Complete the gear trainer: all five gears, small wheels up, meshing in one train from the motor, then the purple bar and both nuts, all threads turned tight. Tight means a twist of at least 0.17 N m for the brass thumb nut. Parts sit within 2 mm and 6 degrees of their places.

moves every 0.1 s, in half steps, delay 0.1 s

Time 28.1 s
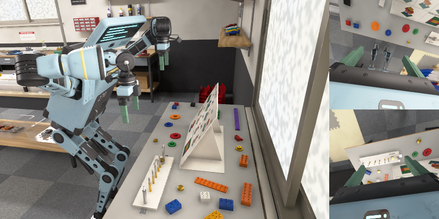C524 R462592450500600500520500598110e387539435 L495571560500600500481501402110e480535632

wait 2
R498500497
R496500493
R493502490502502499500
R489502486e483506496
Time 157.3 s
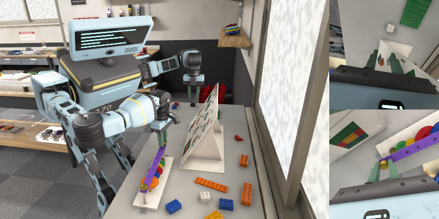C524 R491636465500600499454500411024e434586414 L534615551500600500597500477034e522577625

R500506500
hold
hold
R500504500500532500500
R500504500500564500500e499504498
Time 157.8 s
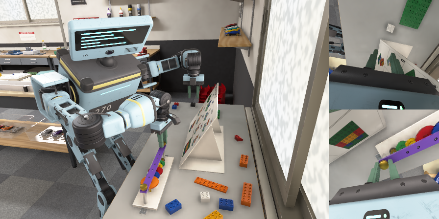C524 R491636465500600499451500413024e433587414 L534615551500600500597500477034e522577625

R499502498500586500500
R499502498500602500500
R499502498500608500500e496506498
R499502498502608499500
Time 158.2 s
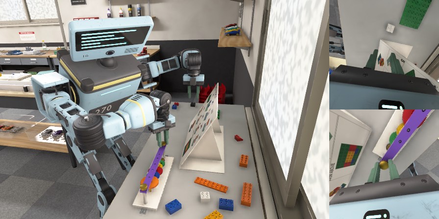C524 R491636465500600499407500463024e434588414 L534615551500600500597500477034e522577625

R497502499502608499500
R497502499500608500500
R497502499500608500500e500506500
R497502499500610500500
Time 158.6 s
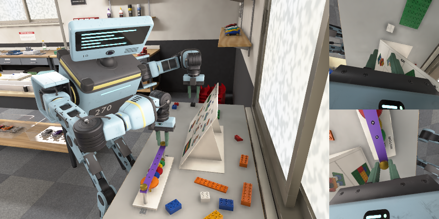C524 R491636465500600500406500533024e433590414 L534615551500600500597500477034e522577625

R496502500500610500500
R496502500500608500500
R496502500501608502500e499510503
R497502502501608502500
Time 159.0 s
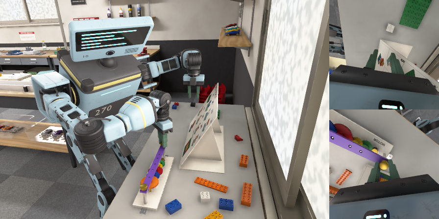C524 R491636465501600499461501592024e433592414 L534615551500600500597500477034e522577625

R497502502500608500500
R497502502502608499500
R497500502503608501500e501488497
R497500502503608501500
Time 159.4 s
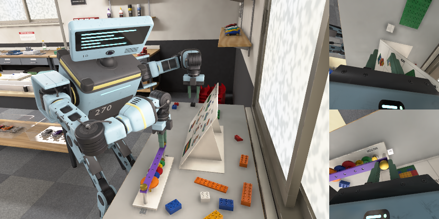C524 R491636465501600499540501591024e433595415 L534615551500600500597500477034e522577625

R498500504500608500500e500498500
R498500504500608500500
R499500503502608499500
R499500503502606499500e498512501
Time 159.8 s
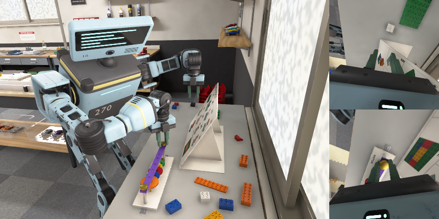C524 R491637465500600499597500523024e434594415 L534615551500600500597500477034e522577625

R499500503502594499500
R499500503502570499510
R499500503502512499507
R498500501500454500500
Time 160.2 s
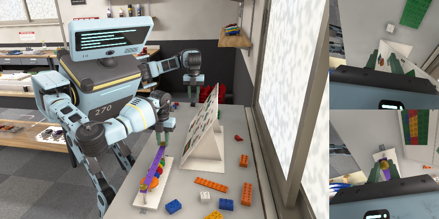C524 R491637465500600499594500466032e434596416 L534615551500600500597500477034e522577625

R500500500500416500500e500484496
R500500500500398500500
R499498498500392500500
R499500498500392500500
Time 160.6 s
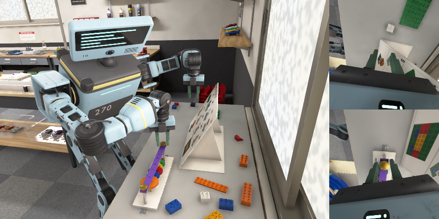C524 R491637466500600500598500519031e434594415 L534615551500600500597500477034e522577625

R502498499500392500500e500486496
R500498500498390501500
R500498500498390501500
R500500500500392500500e501486497
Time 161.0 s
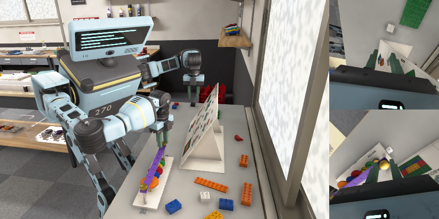C524 R491636465500600499552500585031e433591414 L534615551500600500597500477034e522577625

R502500499500392500500
R500500500500390500500
R498500501498390501500
R500500500498392501500e503484501
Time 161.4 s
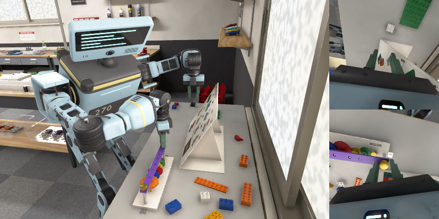C524 R491636465500600500472500596031e433589414 L534615551500600500597500477034e522577625

R501500502500392500500
R502500499500392500500
R499500498498392501500
R500500500498390501500
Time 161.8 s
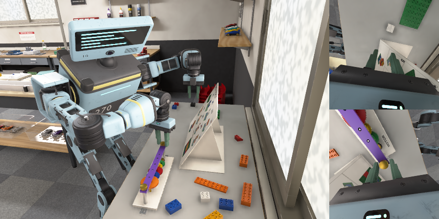C524 R491636465500600500410500545031e434587413 L534615551500600500597500477034e522577625

R501500502500390500500e498488497
R500500500500392500500
R500498500500392500500
R500500500500394500500
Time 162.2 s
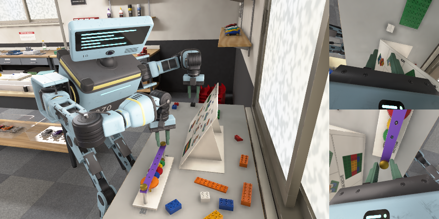C524 R491636465500600500407500464031e434585413 L534615551500600500597500477034e522577625

R500500500499406498500
R500500500499428498482e499492498
R500500500500486500500
R500500500500548500500
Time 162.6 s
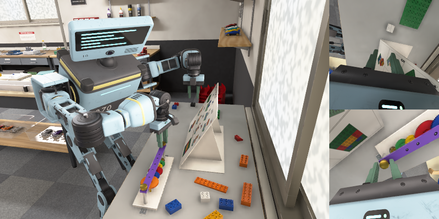C524 R491636465501600500451500413026e433584413 L534615551500600500597500477034e522577625

R500500500500586500500
R500500500500602500500e500502500
R500500500502608499500
R500500500502608499500
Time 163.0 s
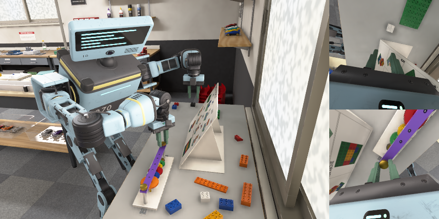C524 R491636465500600499413500451024e434585413 L534615551500600500597500477034e522577625

R500500500502608499500
R499500498502610499500e500502500
R499500498502610499500
R499500498500610500500
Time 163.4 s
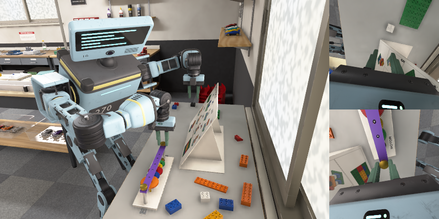C524 R491636465501600500405501531024e434586413 L534615551500600500597500477034e522577625

R497500499500608500500
R497500499500608500500
R497500499500610500500e501504502
R497500499502610499500
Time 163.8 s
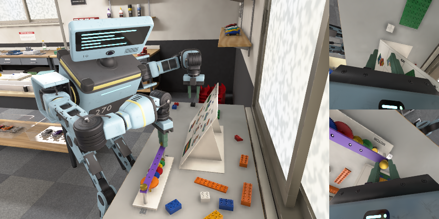C524 R491636465501600499458501591024e434589414 L534615551500600500597500477034e522577625

R496500500502608499500
R496500500502608499500
R497502502503608501500e498512501
R497502502503610501500
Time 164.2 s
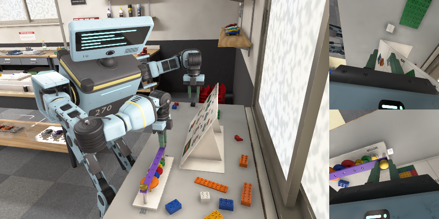C524 R491636465501600499539501592024e433591414 L535615551500600500597500477034e522577625

R497502502503610501500
R497502502502608499500e498512501
R498502504502608499500
R498502504502606499500
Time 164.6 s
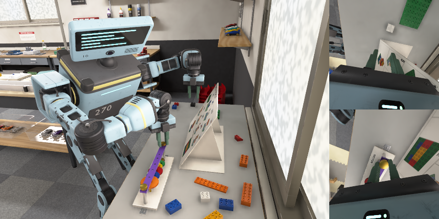C524 R491636465501600499594500533024e434593415 L534615551500600500597500477034e522577625

R498502504502594499500
R499502503502576499500e498508501
R499502503502542499500
R499502503502514499500
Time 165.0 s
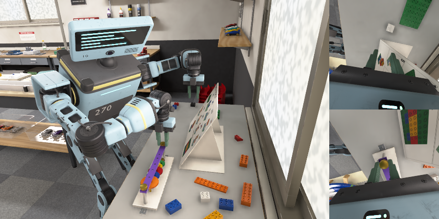C524 R491636465500600499593500464024e434596415 L534615551500600500597500477034e522577625

hold
hold
R499502503500468500510
R499502503500434500507
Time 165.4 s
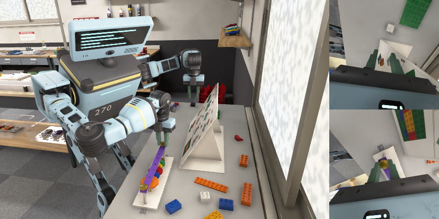C524 R491636465500600499591499458024e433596415 L534615551500600500597500477034e522577625

R501500502500412500500
R500498500500398500500e500484496
R500498500500392500500
R500500500500390500500
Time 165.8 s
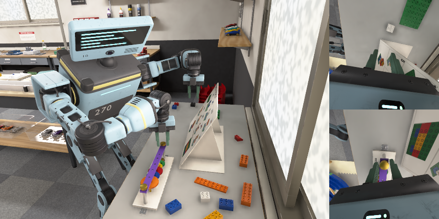C524 R491637465500600499598500519031e433594415 L534615551500600500597500477034e522577625

R500502500498390501500e501486497
R500500500498390501500
R500498500500392500500
R500500500500392500500
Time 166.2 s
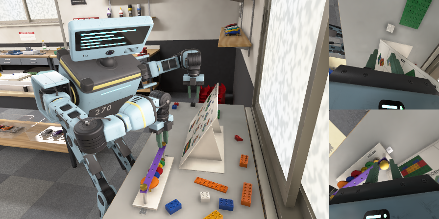C524 R491637465500600499552501585031e434591414 L534615551500600500597500477034e522577625

R500500500498392501500e501486497
R500500500498390501500
R500500500498390501500
R500500500500390500500
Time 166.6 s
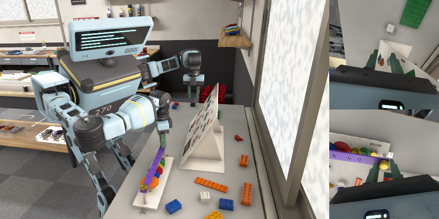C524 R491637465501600499463501593031e434588414 L534615551500600500597500477034e522577625

R500500500500392500500e502484499
R500500500498392501500
R500498500498390501500
R500500500500390500500
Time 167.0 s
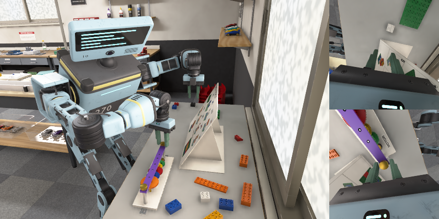C524 R491637465501600499411501545031e434586413 L534615551500600500597500477034e522577625

R500500500500392500500
R500500500498392501500e499492498
R500500500498390501500
R500500500500394500500
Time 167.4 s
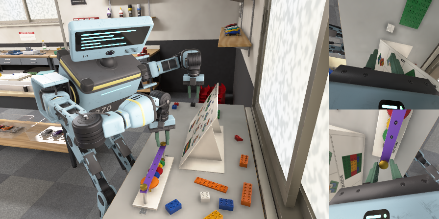C524 R491637465500600499407500464031e434585413 L534615551500600500597500477034e522577625

R500500500500406500500e499492498
R502500499500430500482
R500500500500488500500
R500500500500546500500
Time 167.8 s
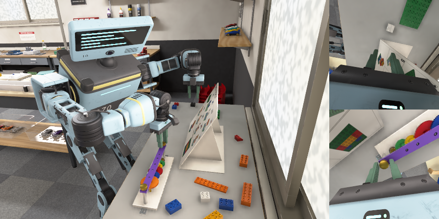C524 R491636465500600500451500413030e434584413 L534615551500600500597500477034e522577625

R500500500500584500500
R500500500500604500500e500502500
R500500500500610500500
R500500500502610499500
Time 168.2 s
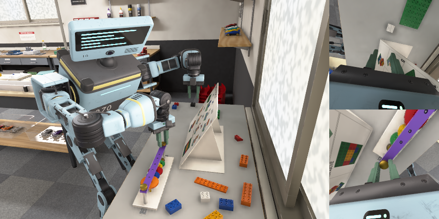C524 R491637465500600499413500451024e434585413 L534615551500600500597500477034e522577625

R500500500502608499500
R498500501500608500500e500504500
R498500501500608500500
R498500501502610499500
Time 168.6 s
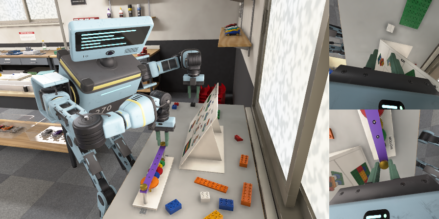C524 R491637465500600499405500531024e434586414 L534615551500600500597500477034e522577625

R498500501502610499500
R498500501500608500500e501502502
R498500501500608500500
R498500501500608500500
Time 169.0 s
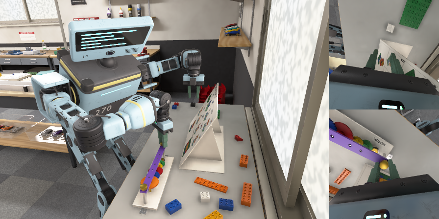C524 R491637465500600499459501591024e434588414 L534615551500600500597500477034e522577625

R498500501502610499500
R498500501502610499500
R498500501502608499500e498508501
R498502501502608499500
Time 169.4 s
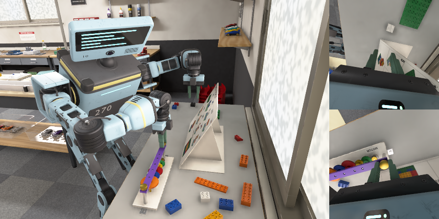C524 R491637465501600499539501592024e434591414 L534615551500600500597500477034e522577625

R498502501502610499500
R498502501502610499500e498512501
R498502501502608499500
R498502501502606499500
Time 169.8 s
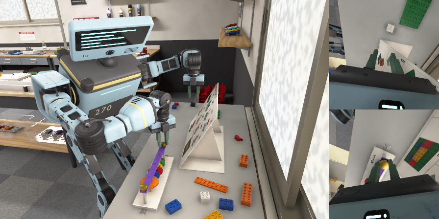C524 R491637465500600499594500533024e434593415 L534615551500600500597500477034e522577625

R498502501502594499500
R498502501502570499510e497510499
R498502501500512500507
R500500500500454500500
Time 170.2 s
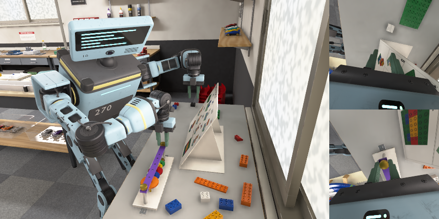C524 R491637465500600499594500466031e433596415 L534615551500600500597500477034e522577625

R501498502500416500500
R500500500500398500500e500482496
R500500500500392500500
R500500500500392500500
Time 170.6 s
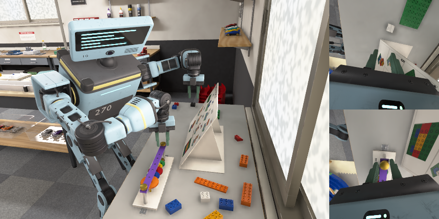C524 R491637465500600499598500519031e433593415 L534615551500600500597500477034e522577625

R500500500500392500500
R502500499498390501500e500484496
R500500500498390501500
R500500500500390500500
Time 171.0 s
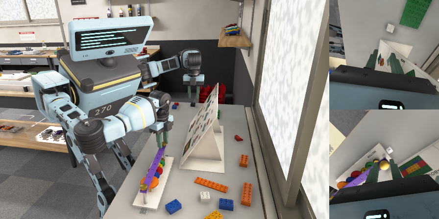C524 R491637465501600499552500585031e433591414 L534615551500600500597500477034e522577625

R500498500500390500500
R500500500498392501500e502486499
R500500500498392501500
R500500500500390500500
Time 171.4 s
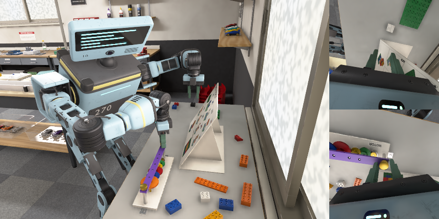C524 R491637465501600499473501596031e433588414 L534615551500600500597500477034e522577625

R500500500500390500500
R500500500498392501500e502486499
R500500500498392501500
R500500500500390500500
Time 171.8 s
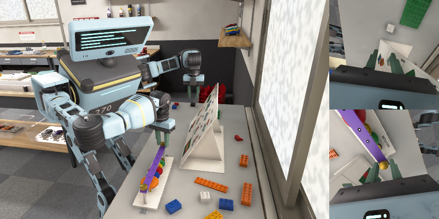C524 R491637465500600499411501545031e434587413 L534615551500600500597500477034e522577625

R500500500500390500500
R500500500500392500500e499488498
R500500500498392501500
R502498499497394499500
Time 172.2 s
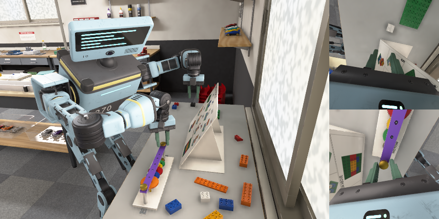C524 R491637465500600500407500464031e434585413 L534615551500600500597500477034e522577625

R500500500500406500500
R500500500500424500500
R500500500500456500500
hold
